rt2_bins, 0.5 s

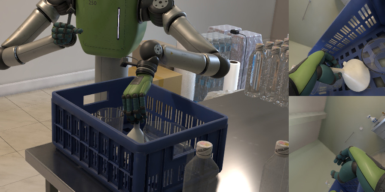R 440 17 359, 50 85 18, 80 -53 29, 24, tips 15 27 124, 21 66 125, 4 66 125, -13 68 121, -27 69 109. L 600 296 140, 12 23 -97, -94 33 -4, 11, tips 15 -34 124, 20 -61 126, 4 -60 125, -13 -55 122, -28 -57 110. Camera 1832 641 692, -91 -24 -35, -27 96 6

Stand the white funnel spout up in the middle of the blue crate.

0 128 128 128 128 128 128 190 128 128 128 128 128 128 128 128 128 128 128 128 128 128 128 129 127 124 128 128 128 255 128 128 128 128 128 128 128 128 128 128 128 128 128 128 128
